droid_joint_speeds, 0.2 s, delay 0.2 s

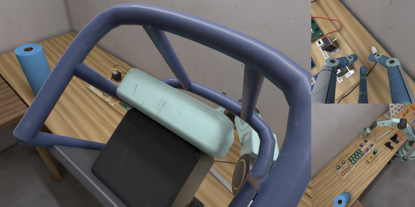R joints -24 32 70 25 38 76, 612 367 948, 33 51 -80, 41 -84 -36, 32, tips 0 -24 146, 20 12 146, -20 12 146. Torso joints 153. Base. Camera -99 135 1679, 56 47 -69, 67 -74 4

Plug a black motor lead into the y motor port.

[0.12, 0.06, 0.03, 0.54, -0.08, 0.10, 0.78, 0.000, 0.000, 0.000, 0.000, 0.000, 0.000, 0.000, 0.000, 0.000, 0.000, 0.000, 0.000, 0.00]
